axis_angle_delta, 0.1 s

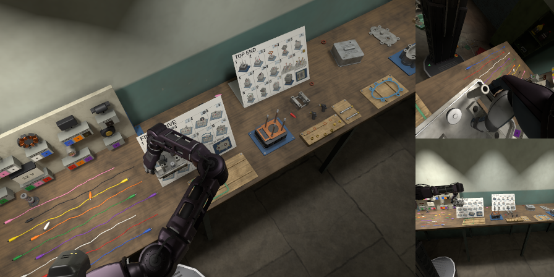R 453 -294 257, 5 -26 -97, -19 95 -26, 50, tips 12 9 104, 16 73 105, 3 71 105, -12 69 103, -25 67 92. Base. Camera -108 -272 1407, 44 -19 -88, -49 -87 -5

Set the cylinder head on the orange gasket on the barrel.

position: 0.0 0.0 0.5; rotation: -0.97 -0.24 0.03 1.5; gripper: 3.5; thumb: 0.6 5.6 -3.0; index: 0.1 -3.7 -1.0; middle: 0.1 -2.2 -0.6; ring: 0.1 -1.0 -0.1; little: 0.1 -0.3 0.0
base: -0.6 -4.4 0.1
